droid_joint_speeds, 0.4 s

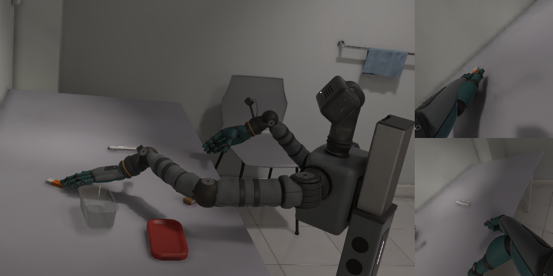R joints 50 37 -27 115 -125 82 -86, 509 -74 824, 16 81 -57, 90 -36 -26, 96, tips 15 -12 123, 21 106 124, 4 106 125, -13 107 122, -28 104 102. L joints 80 42 -76 60 35 -63 63, 655 379 722, 21 15 -97, -78 -57 -26, 29, tips 56 -104 75, 26 -141 100, 4 -154 101, -18 -145 97, -40 -122 85. Torso joints 471. Camera -399 1561 1535, 47 -81 -34, -83 -54 15

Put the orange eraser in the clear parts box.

[0.03, -0.01, 0.00, -0.01, 0.01, 0.02, 0.00, 0.00, 0.000, 0.000, 0.000, 0.000, 0.000, 0.000, 0.000, 0.000, 0.000, 0.000, 0.000, 0.000, 0.000, 0.000, 0.000, 0.14, 0.18, -0.01, 0.57, 0.34, -0.55, 0.09, 0.71, 0.000, 0.000, 0.000, 0.000, 0.000, 0.000, 0.002, 0.002, 0.004, 0.000, 0.000, 0.000, 0.000, 0.000, 0.000, -0.008]
